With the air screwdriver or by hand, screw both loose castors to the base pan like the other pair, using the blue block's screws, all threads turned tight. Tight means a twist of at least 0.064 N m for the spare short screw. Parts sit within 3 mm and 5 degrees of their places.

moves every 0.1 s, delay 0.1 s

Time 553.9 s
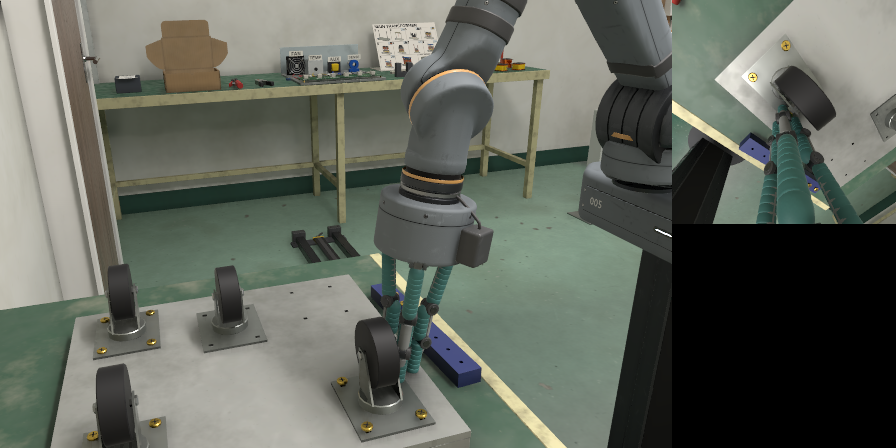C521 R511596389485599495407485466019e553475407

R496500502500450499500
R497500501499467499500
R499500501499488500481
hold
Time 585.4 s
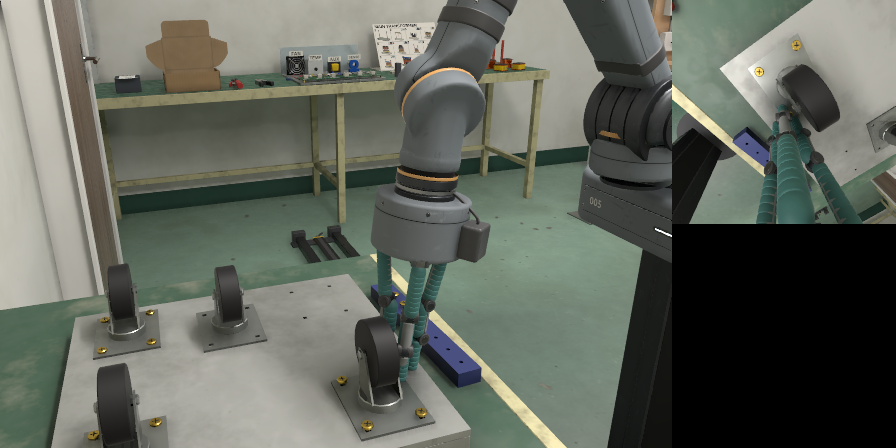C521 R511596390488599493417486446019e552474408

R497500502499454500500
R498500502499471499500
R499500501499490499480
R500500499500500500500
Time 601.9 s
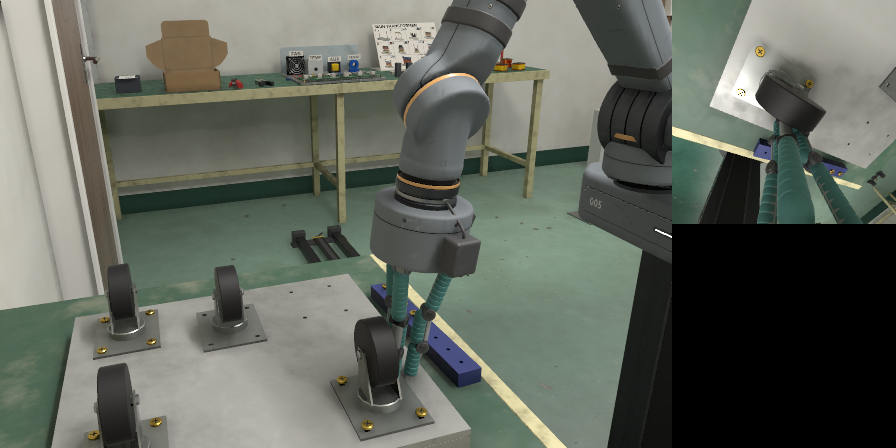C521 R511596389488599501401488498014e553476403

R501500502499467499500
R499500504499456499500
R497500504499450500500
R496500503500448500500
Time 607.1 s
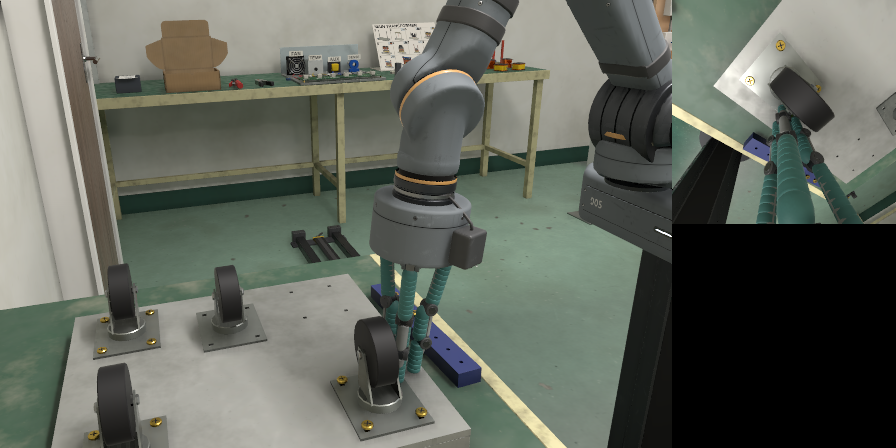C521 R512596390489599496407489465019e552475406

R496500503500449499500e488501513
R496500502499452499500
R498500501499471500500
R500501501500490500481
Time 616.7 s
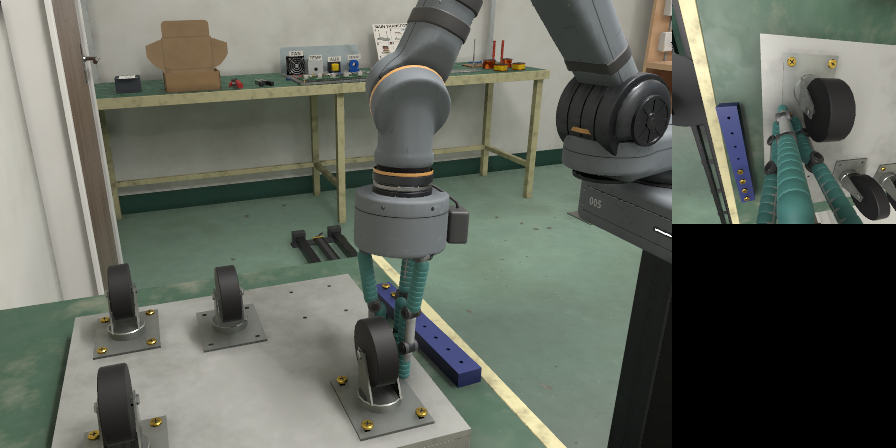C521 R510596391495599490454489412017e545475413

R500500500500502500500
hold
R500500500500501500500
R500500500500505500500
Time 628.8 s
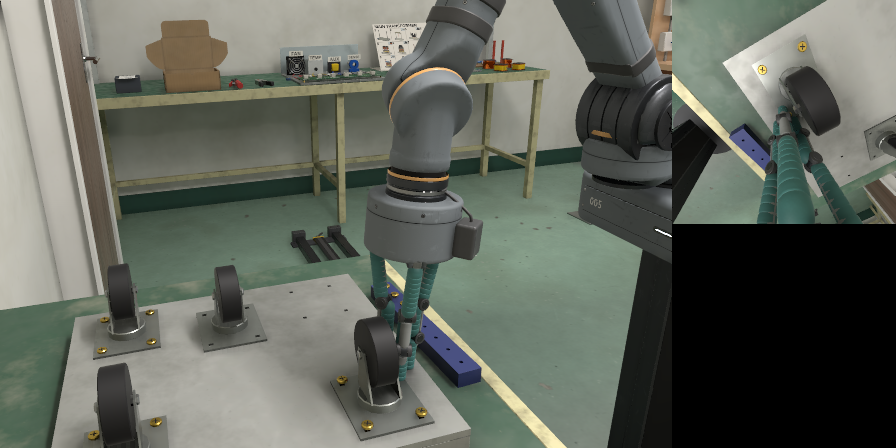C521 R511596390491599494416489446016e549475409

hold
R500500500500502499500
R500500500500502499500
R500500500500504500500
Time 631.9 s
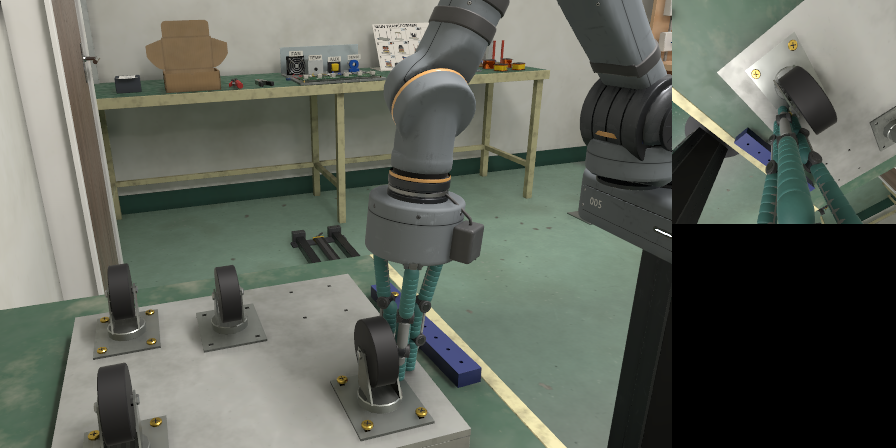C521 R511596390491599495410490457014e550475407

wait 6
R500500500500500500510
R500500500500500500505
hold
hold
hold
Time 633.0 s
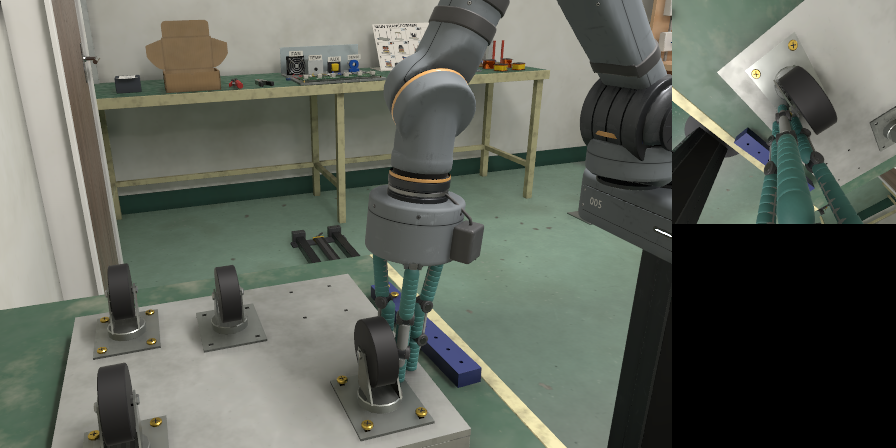C521 R511596390491599496410490457020e550475407

R500498500
R501495500
R501486501
R502476501
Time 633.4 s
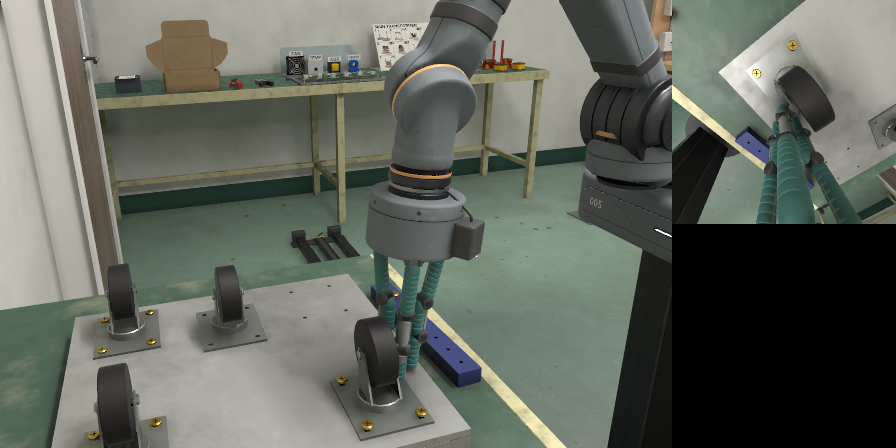C521 R511595390491599496410490457020e551475408

R503467501500501500500
R504461501500502500500e526487509
R502459496500507499500e525490505
R500460489500515498500
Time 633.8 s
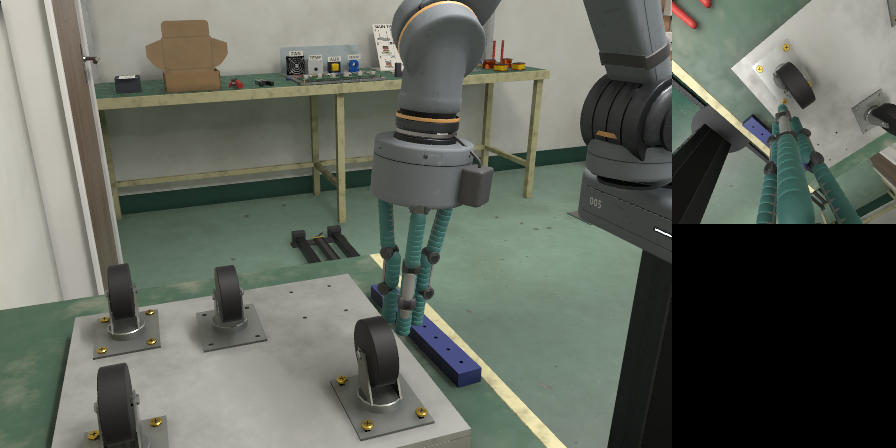C521 R512582391490599495410489459020e560469412

R496468479501527498500
R492476470501537498500
R489487463501544499500
R488497461500547499500
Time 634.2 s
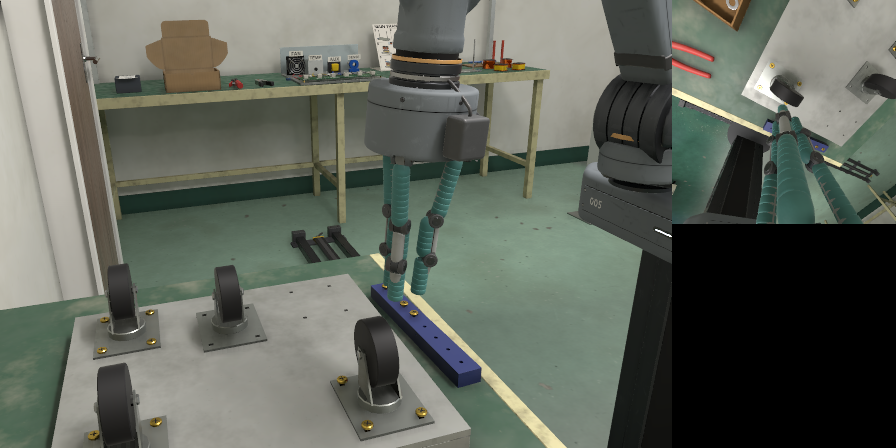C521 R510566381492600500400492503020e565469408

R487509463500547500500
R487518466501543501500
R490526474501533502500
R492533483500522502500
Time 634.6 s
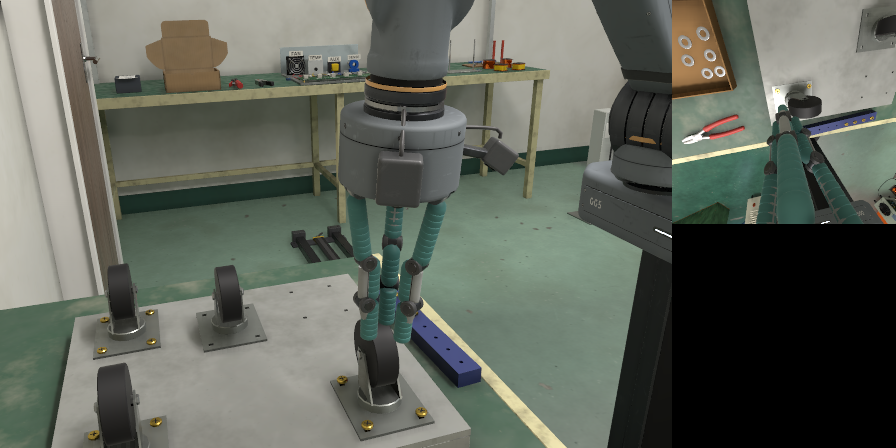C521 R505571365494600507424491564019e557478394

R494536493499512502500
R496536500
R498530502
R499523502
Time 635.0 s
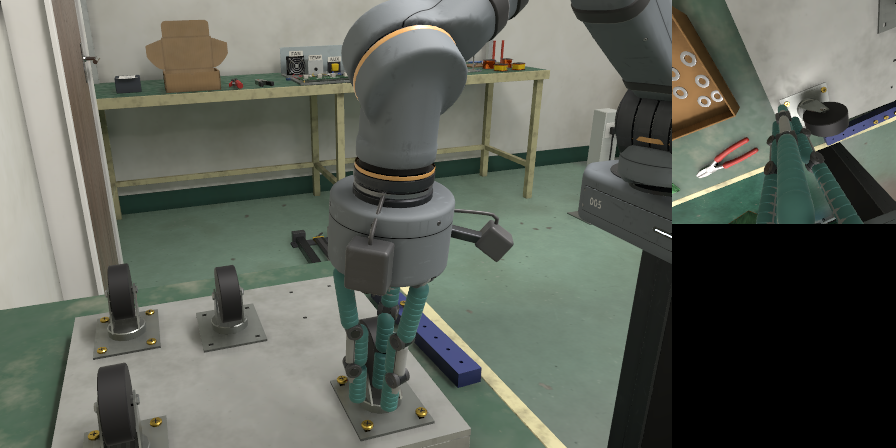C521 R503586363494600508435490575020e552486387

R499515501
R499508500
R500503500
hold
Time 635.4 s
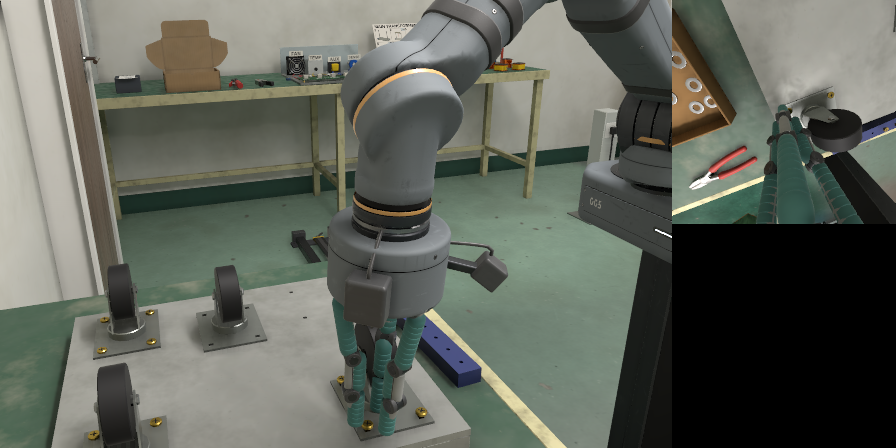C521 R502592363494600507435490575019e550489386

hold
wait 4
R500504502
R500507503
R500507503500499499500
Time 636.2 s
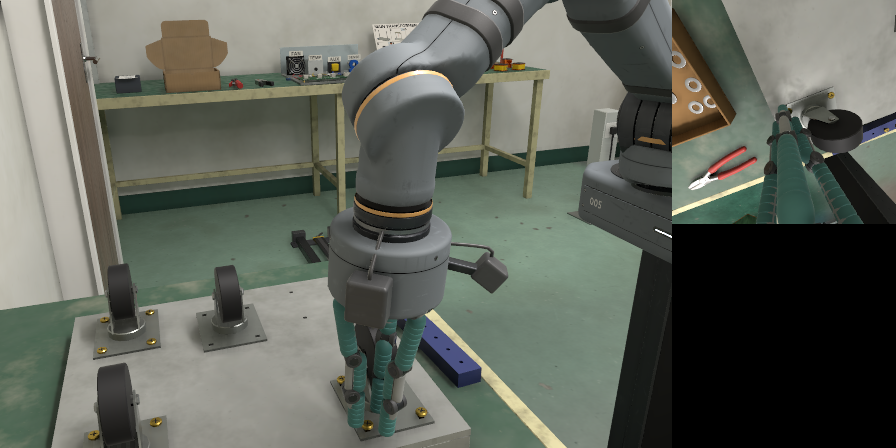C521 R502592364493600507435490575019e550489386

R500506501
R500505500500499500500
R500504500
R500503500500499500500
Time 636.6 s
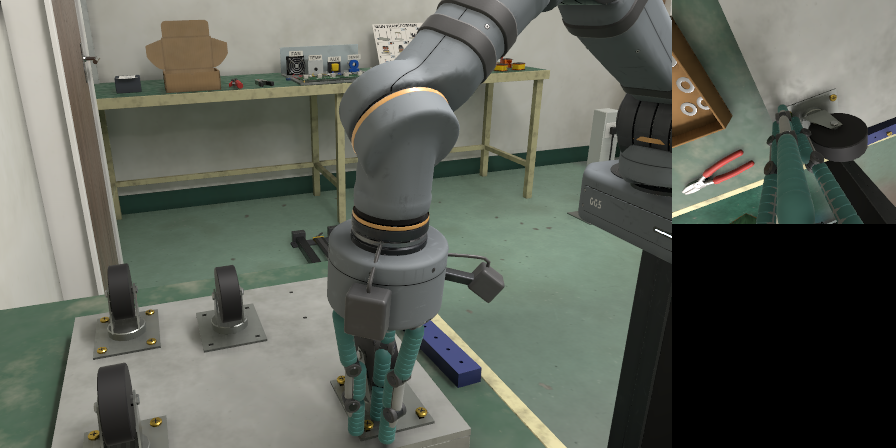C521 R502595364494600507434491574019e549490386

hold
hold
R500500500500501500480
R500500500500502500500
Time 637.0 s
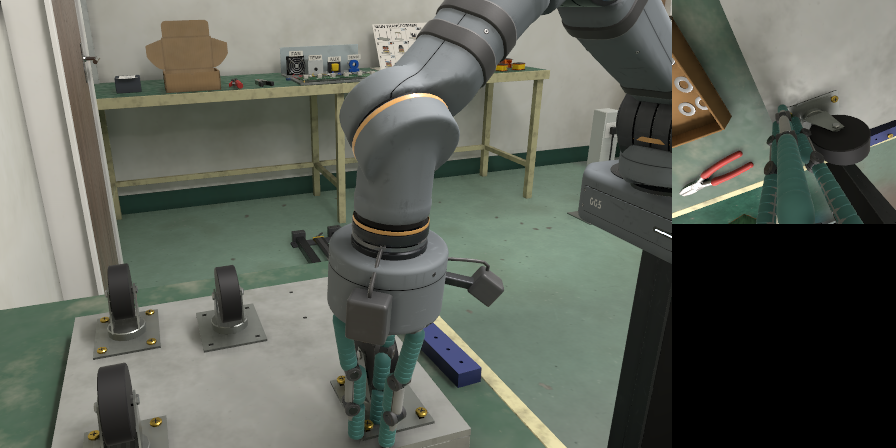C521 R502596364494600507433491574019e548490386

R500500500500502500500
R500500500500502500500
R499500500500506500500
R498500499500524500500
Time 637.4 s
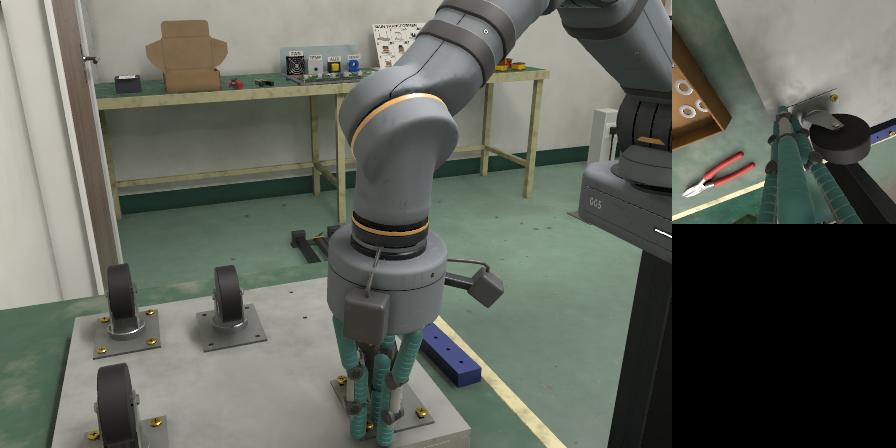C521 R502596364494600507435491575015e548491386

R497500499500544501500
R496500499500554501500
R496500499500556501500
R495500500500556501500e494513500
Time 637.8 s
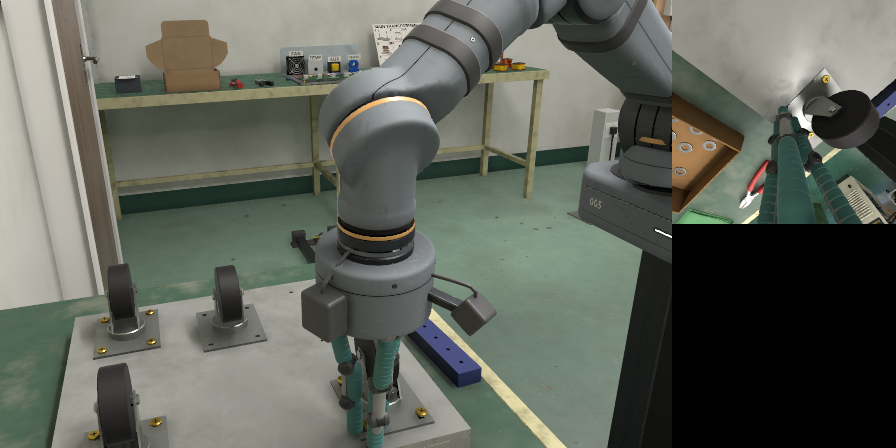C521 R501596364499600510485490598014e546495385

R496500501500556501500e494513501
R496500502500556501500e495510504
R497500503500556501500
R497500503501556501500
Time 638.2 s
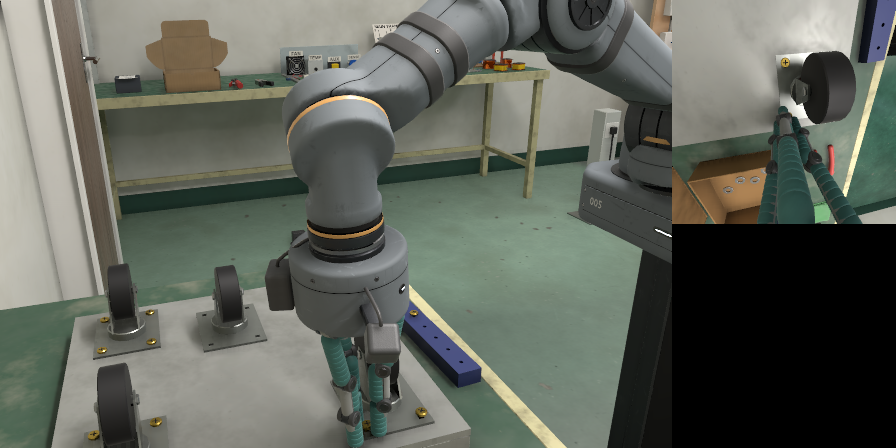C521 R500596364507600507564490576014e542500386

R498500503501552501500
R499500502501532501500
R499500501501511500510
R499500500500502500505
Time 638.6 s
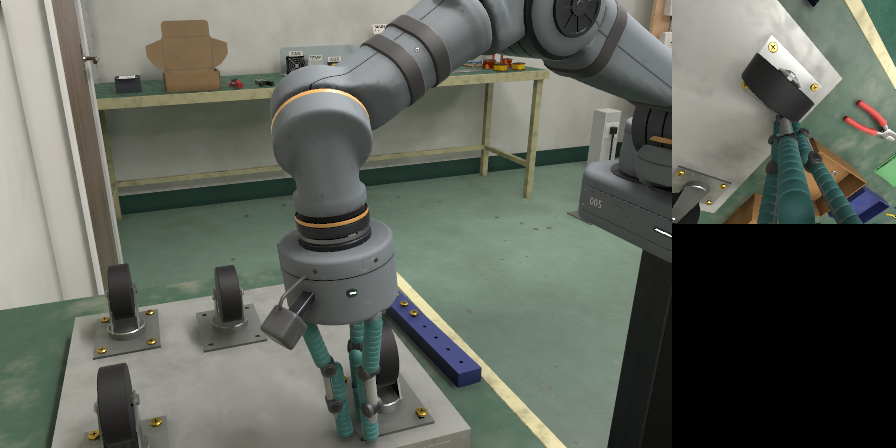C521 R499596366509600501598491517014e542502388

hold
hold
hold
hold
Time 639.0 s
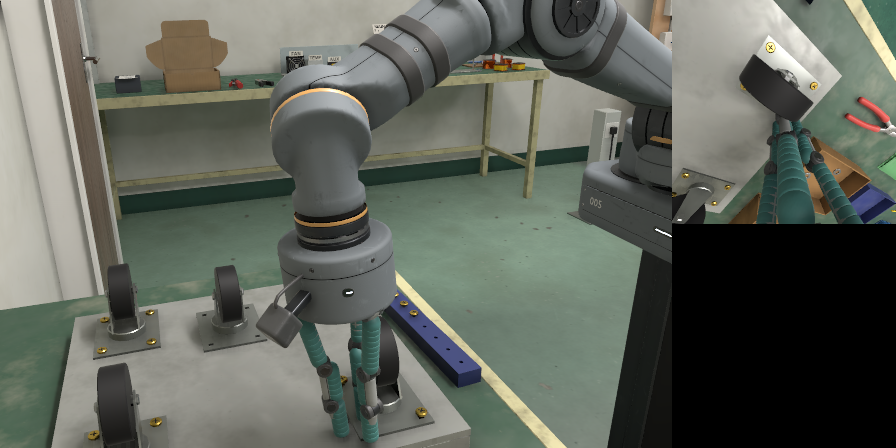C521 R499596366509600501598491515019e542502388

R501500498500476500500
R501500496500452500500
R502500496500444500500
R503500497500444500500
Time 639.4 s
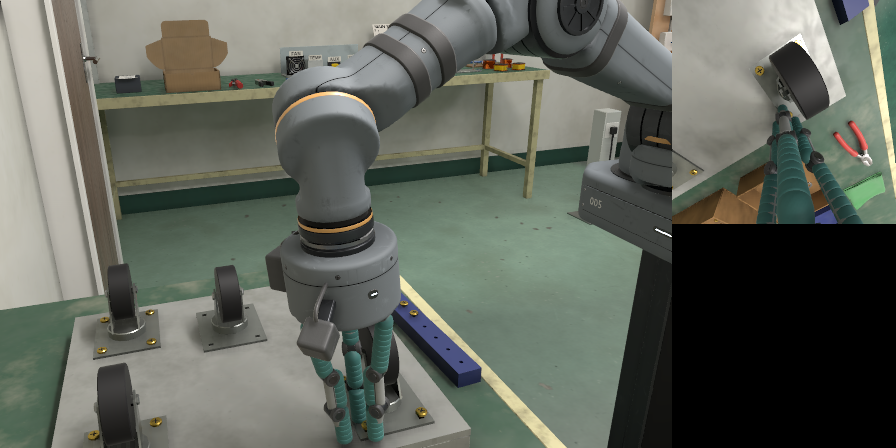C521 R499596364508600505581491558019e542501387

R504500498500443500500
R505500498500443500500
R505500499500443500500
R505500501500444500500
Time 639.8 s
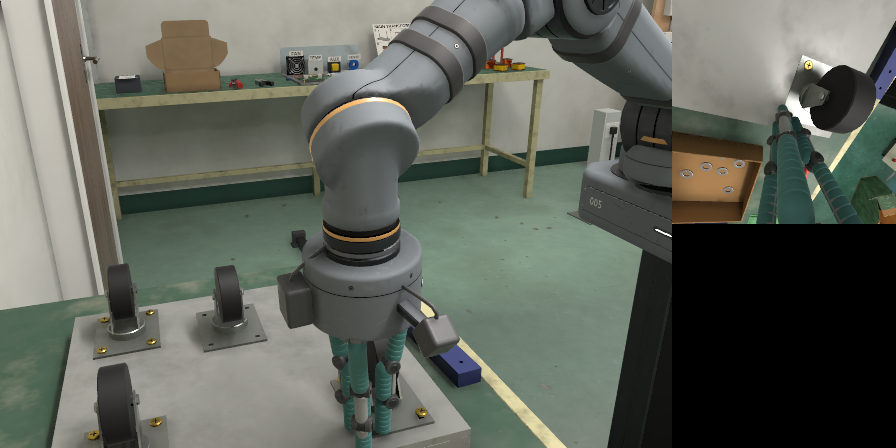C521 R501596363501600509509491599019e545497385

R504500503500444499500e510488503
R503500503500448499500
R502500501500468500500
R501499500500490500481
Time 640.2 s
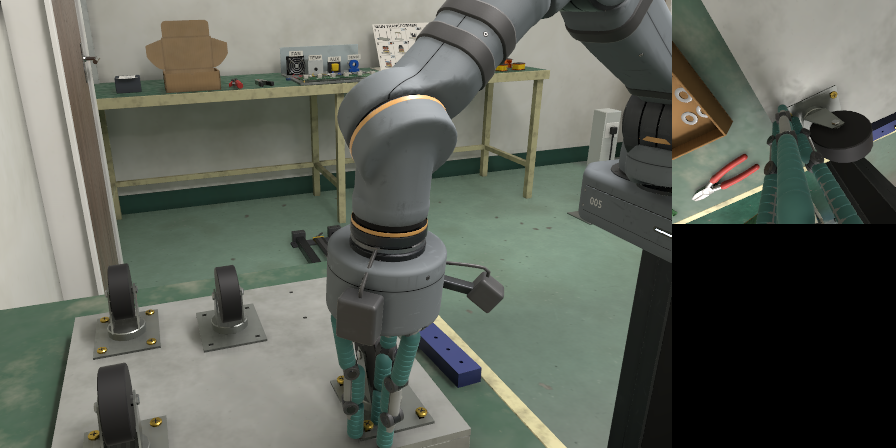C521 R502596364494600507436491576019e549491386

R500500500
R500500500500502500500
R500500500500503500500
R500500500500506500500
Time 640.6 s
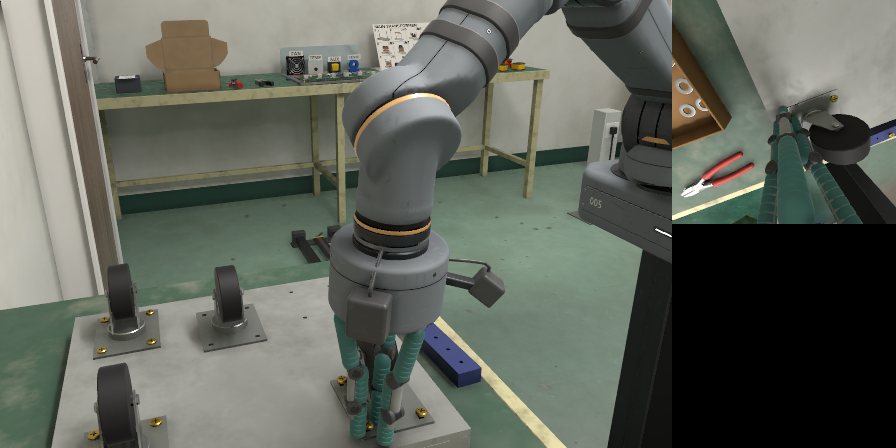C521 R502596364493600507434490575015e549491386

R499500499500525499500
R497500499500545500500
R496500499500554500500
R496500500500556501500
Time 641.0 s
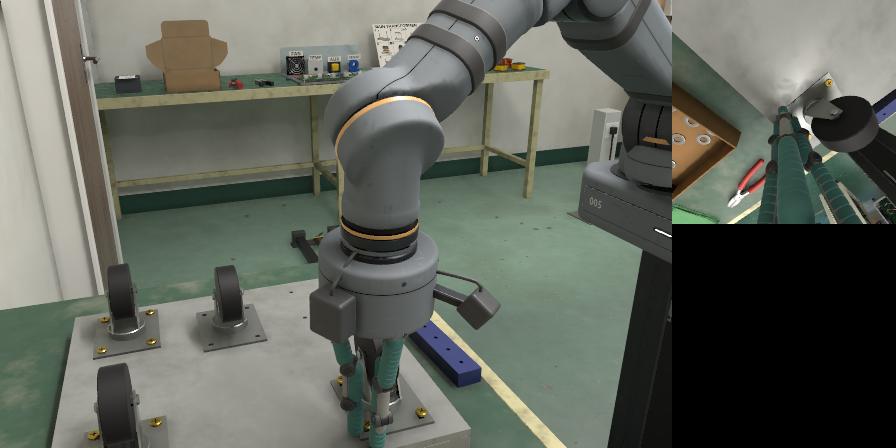C521 R501596364498600509475490596014e547493385

R496500501500556501500
R496500501500556501500
R496500502500556501500
R497500503500556501500
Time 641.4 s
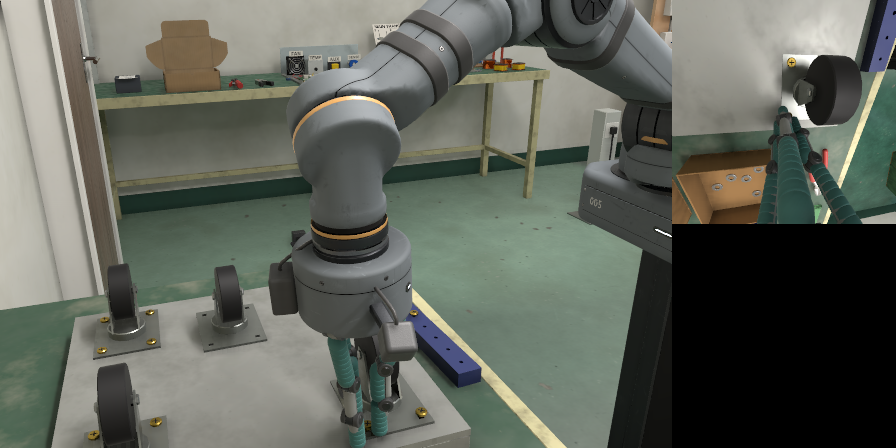C521 R500596364506600508556490582014e543499385

R498500504501556501500e499506505
R498500504501552500500e500507505
R499500502501532500500
R500500501501511500510
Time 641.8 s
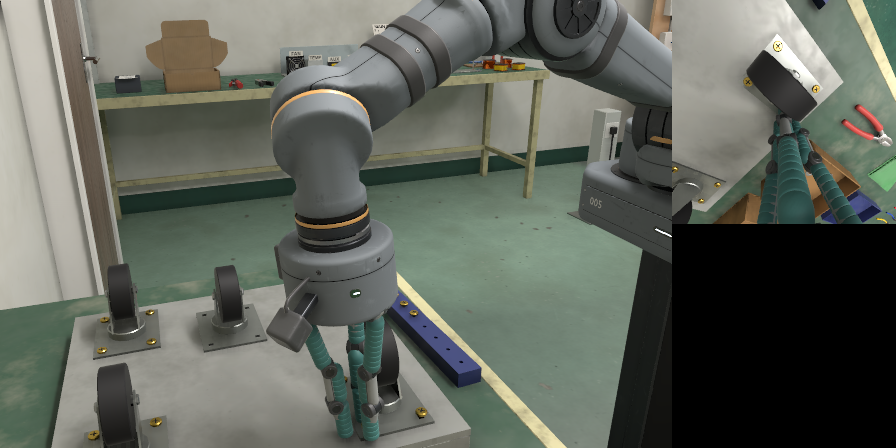C521 R499596366510600501598490519014e542502388

R500500500500502500505
hold
hold
hold
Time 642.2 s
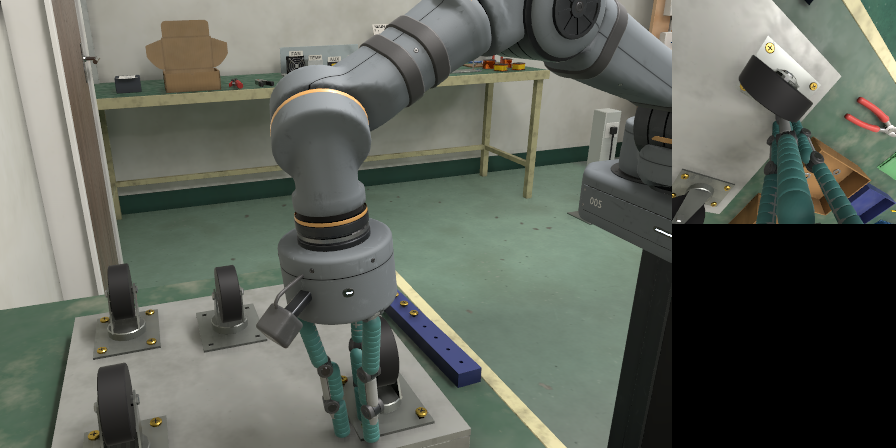C521 R499596366510600501598490515019e542502388

hold
R500500498500476500500
R500500496500452500500
R501500496500444500500
R503500497500443500500
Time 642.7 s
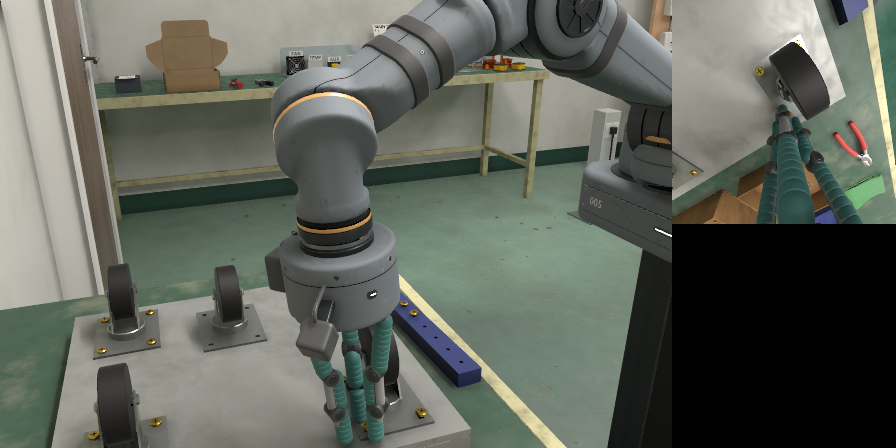C521 R499596365508600505581490558019e541502387

R505500498500443500500
R505500498500444500500
R505499499499444500500
R504500501499443500500
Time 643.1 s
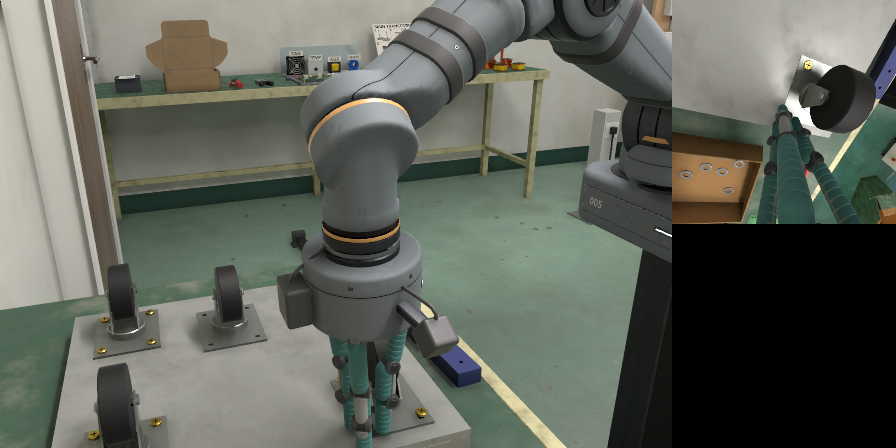C521 R501596364501600510509490599019e545497384

R504500502500444500500
R504500503500448500500
R502500502500468499500
R500499501500490499481
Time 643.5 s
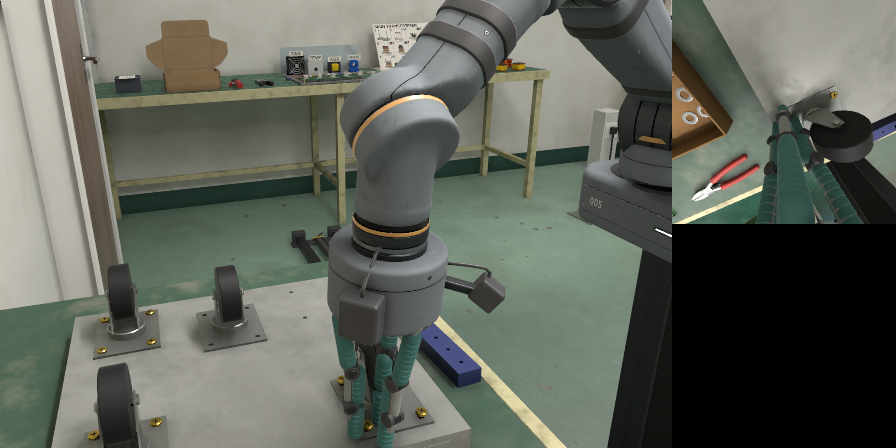C521 R502596365493600507436491576019e548491386

R499500500500500500500
R499500500500503500500
hold
R500500500500506500500
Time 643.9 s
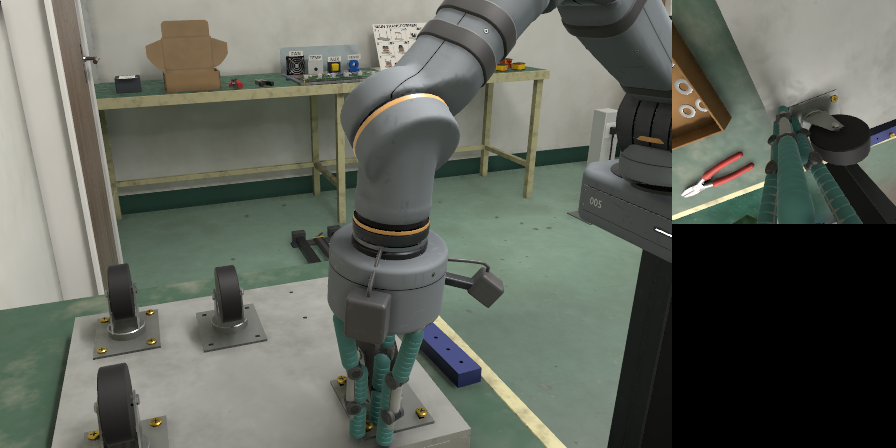C521 R502596364494600507434491575015e548490386

R499500499500525500500e500509495
R497500498501545500500
R496500499501555500500
R496500499499556501500
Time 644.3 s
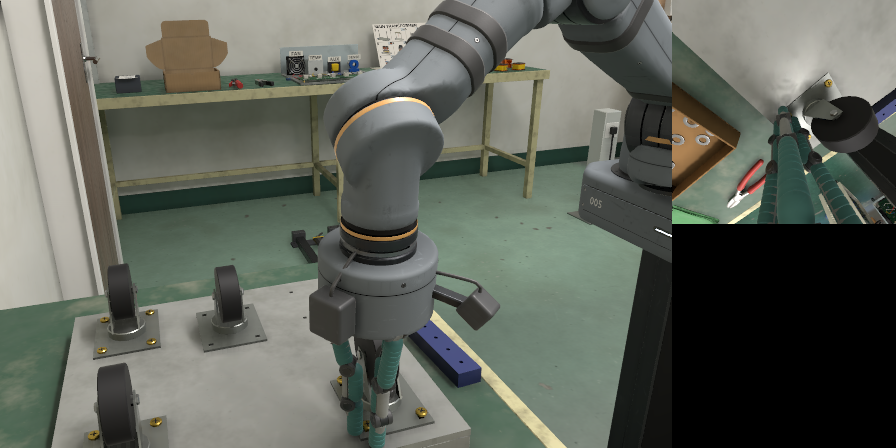C521 R501596364498599510475490596014e547494385

R496500500499556501500
R496500501500556501500
R496500502500556501500
R496500503500555501500
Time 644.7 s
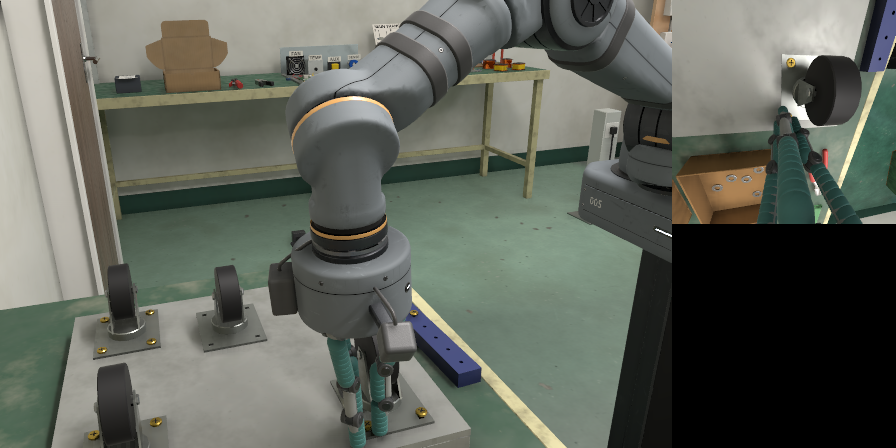C521 R500596364505600508547490588014e543499385

R496500502501555501500
R496500502501552501500
R496500501500532501500
R497500500500511501510
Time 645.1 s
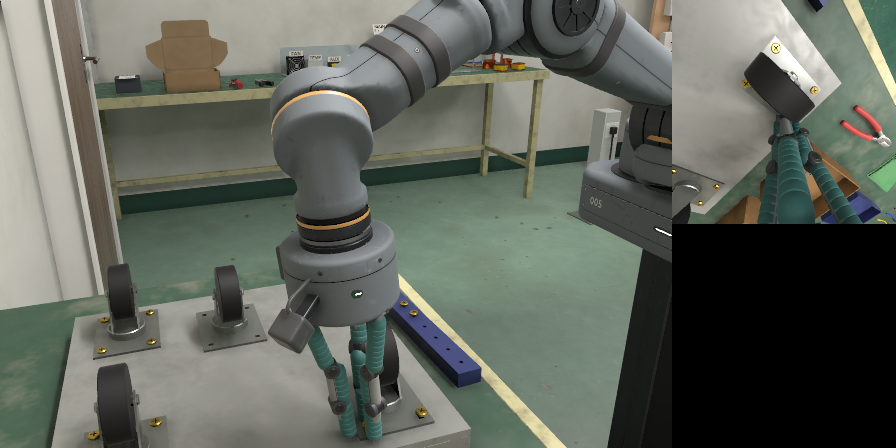C521 R500596366510599501598489519014e541501388

R497500500500502501505
hold
hold
hold
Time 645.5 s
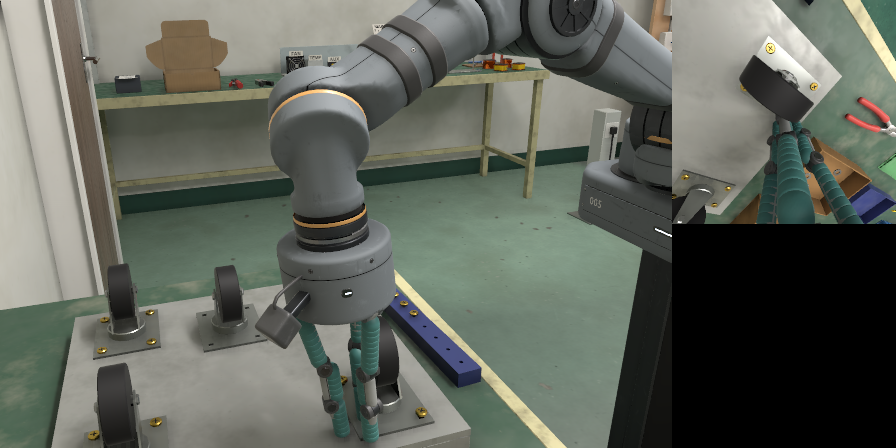C521 R499596366510600501598490515019e541501388

hold
R500500498500476500500
R501500496500452500500
R502500495500443500500e504499491
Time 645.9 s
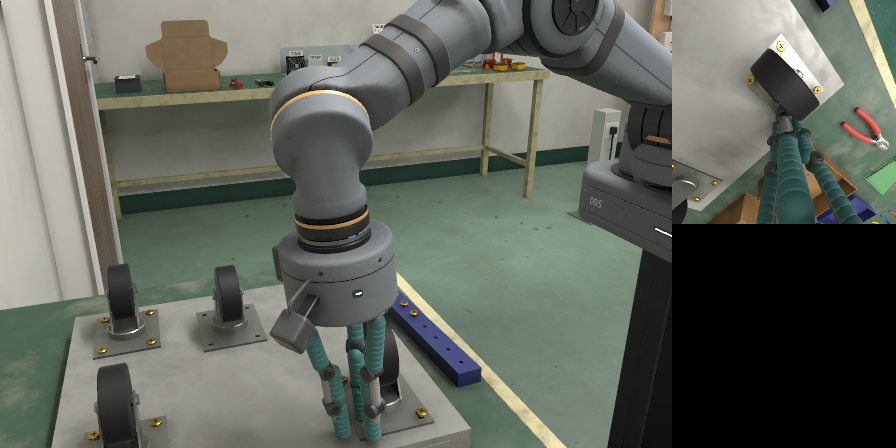C521 R499596366509600502595490529019e541501388

R503500496500443500500
R504500498500444501500
R504500499500444500500
R505499500500443500500
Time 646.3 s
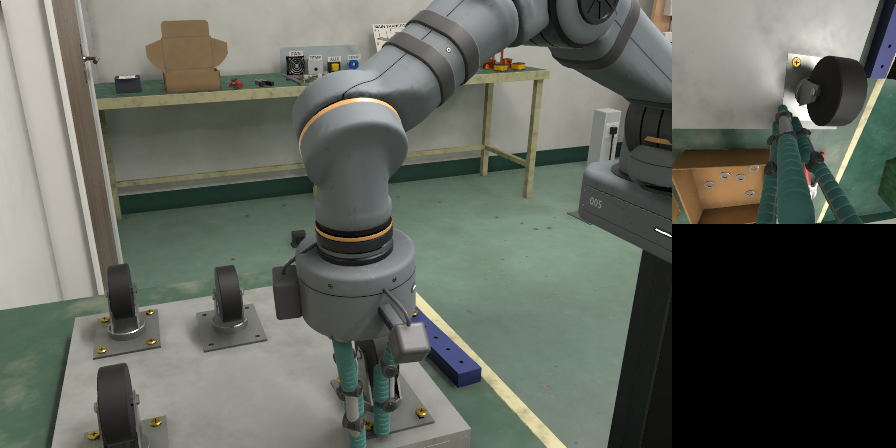C521 R500596364502600509530491595019e544499385

R504500501500443500500
R505500502500444499500
R504500502500448499500
R502500501500468499500
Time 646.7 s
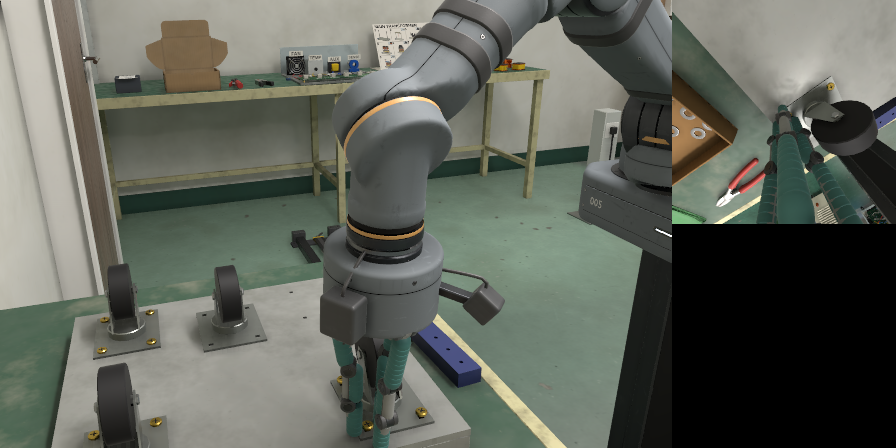C521 R502596364495600508448490585019e548492385

R500500501500489500481
R500500500500500500500
R500500500500503500500
hold
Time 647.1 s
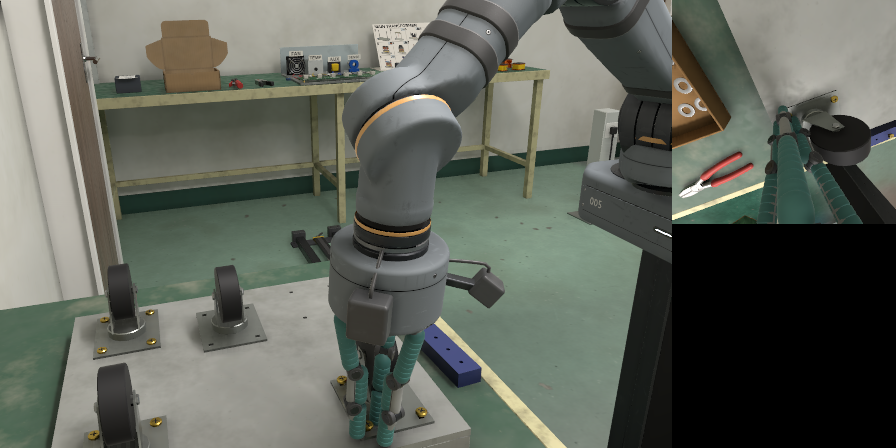C521 R502596364493600507433490574016e549490386

R500500500500506500500
R499500499500525500500
R497499499500545500500
R496499499500554500500
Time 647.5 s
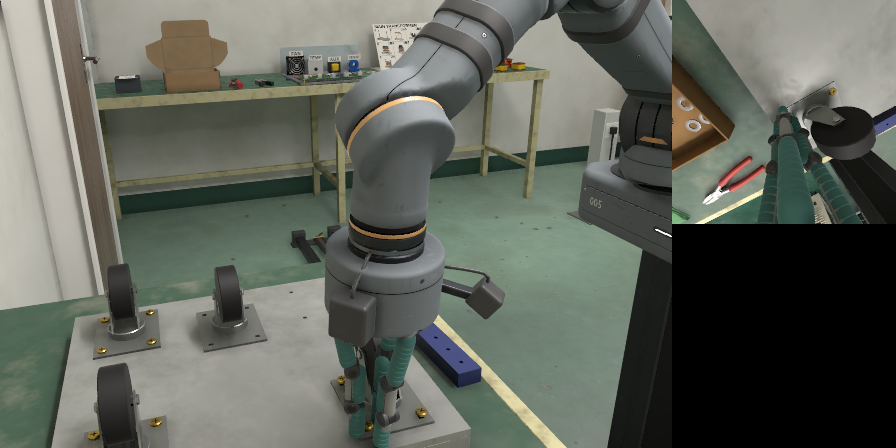C521 R502596364496600509456490589014e548492385

R496499500500556500500
R496499501500556501500e494514500
R496499502500556501500
R497499502500556501500
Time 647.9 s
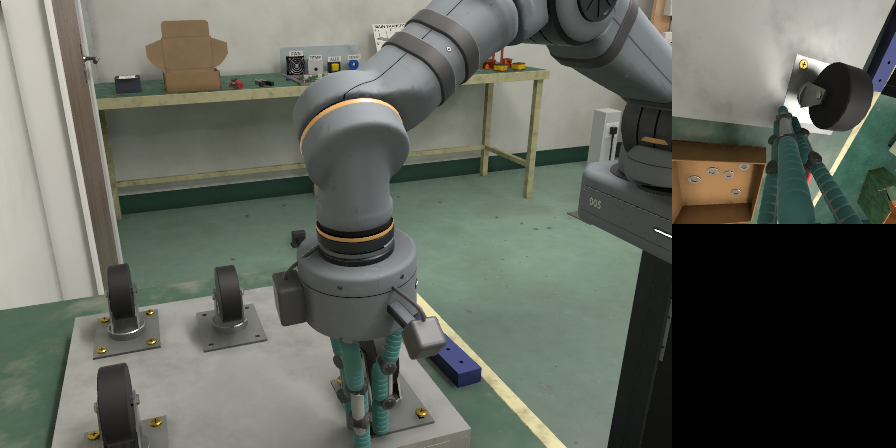C521 R500596364505600509537490592014e544498385

R497500503501556501500
R498500504501556501500
R498500504501552501500
R499500503501532500500
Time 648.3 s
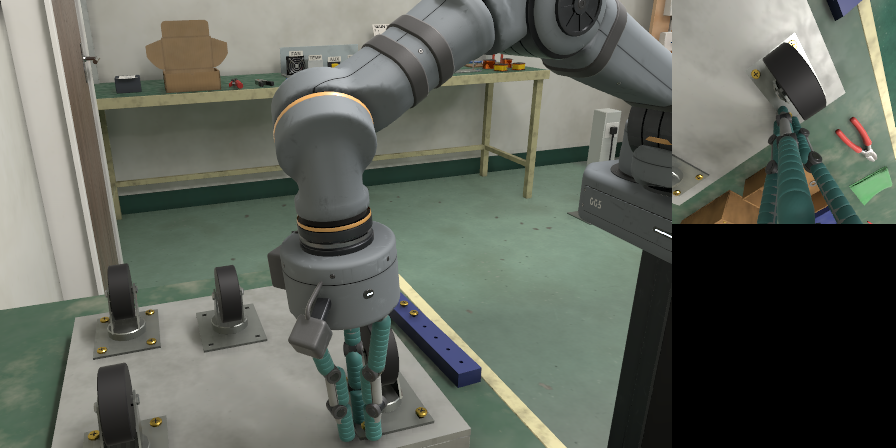C521 R499596365509600503590491543014e542501387

R500499501501511500510
R500499500501502500505
hold
R500500500
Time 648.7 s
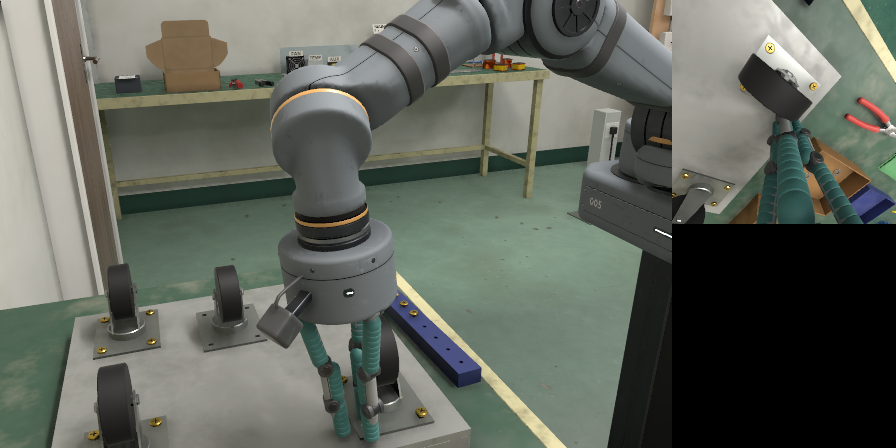C521 R499596366510600501598490515020e542501388

hold
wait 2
R500500498500476500500
R500500496500452500500
R502501495500444500500
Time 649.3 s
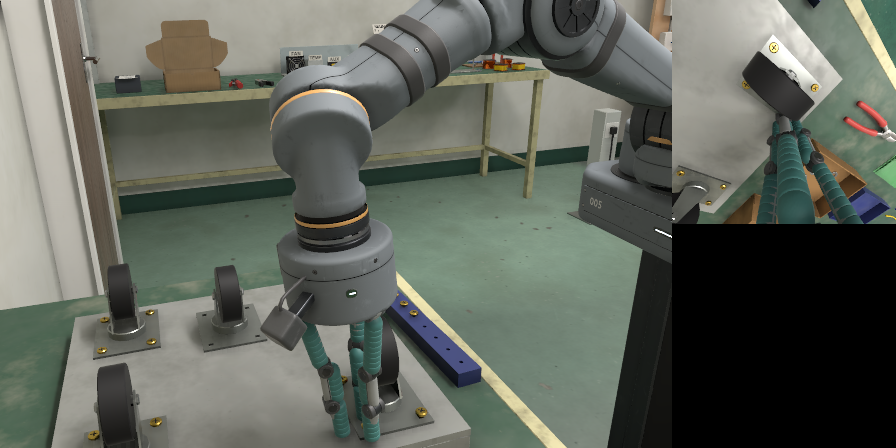C521 R499596366509600503595490529019e541501388

R503500496499444500500
R504500498499443500500e510492495
R505500499500443500500
R505500499500444500500
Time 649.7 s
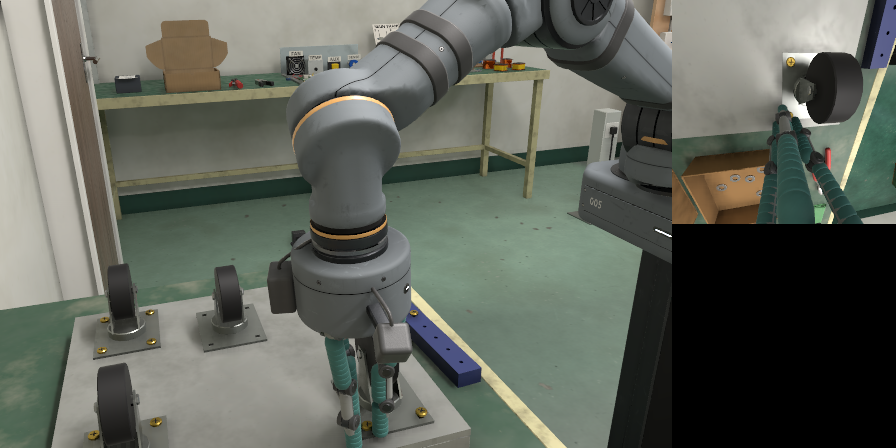C521 R500596364504600508540491591019e544499385

R504500501500444500500
R504500503500443499500
R504500503500447499500
R502500501500468500500
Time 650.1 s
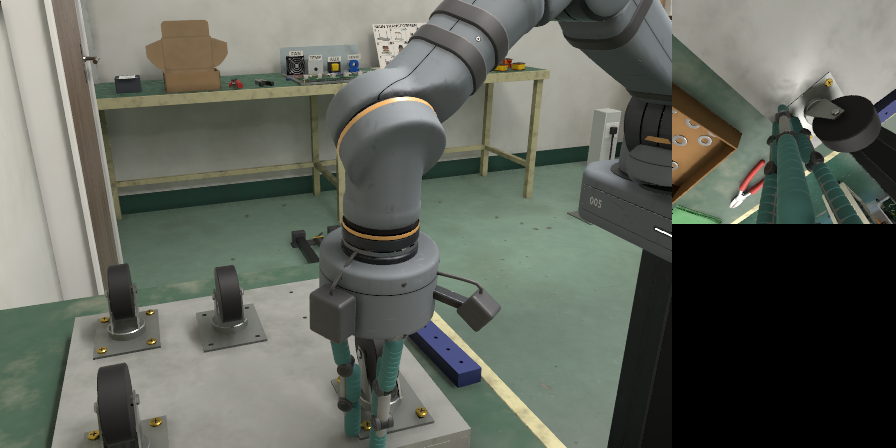C521 R502596364496600508457491590019e548493385

R501500500500490500481
R501500500
R500500500500503500500
hold
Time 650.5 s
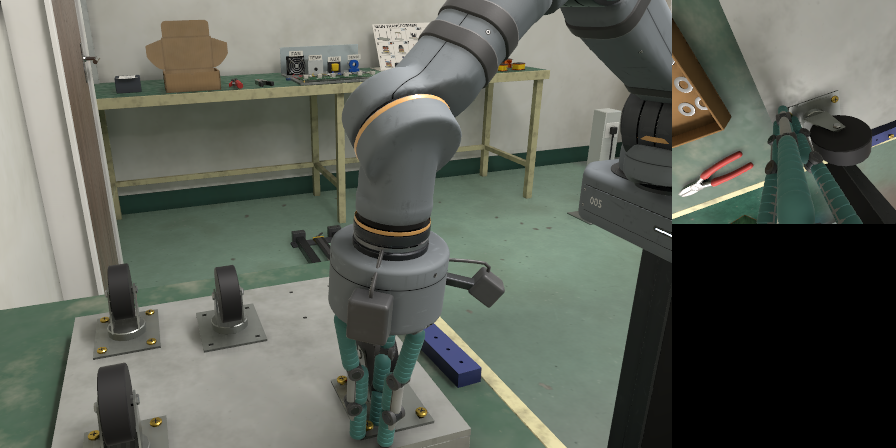C521 R502596364493600507433491574016e549490386

R500500500500506500500
R498500499500525500500
R497500499500546500500
R496500499500554500500
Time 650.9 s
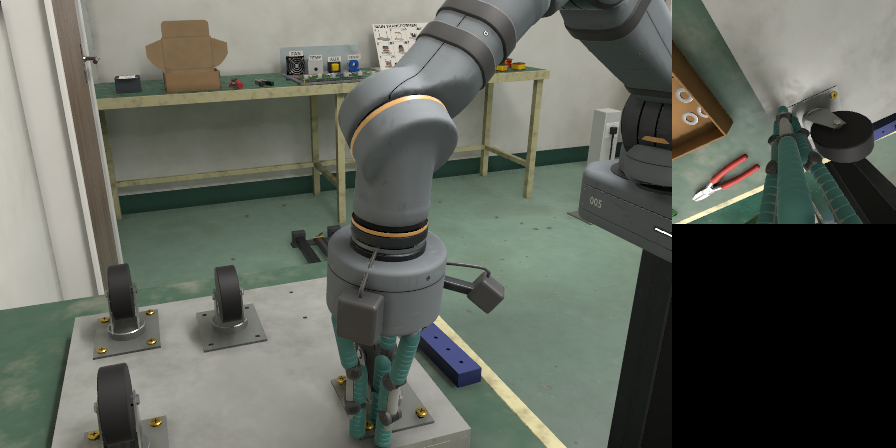C521 R502596364495600508448491585014e548492385

R496500500500556500500
R496500501500556501500
R496499501500556501500
R496499502500556501500e495511503
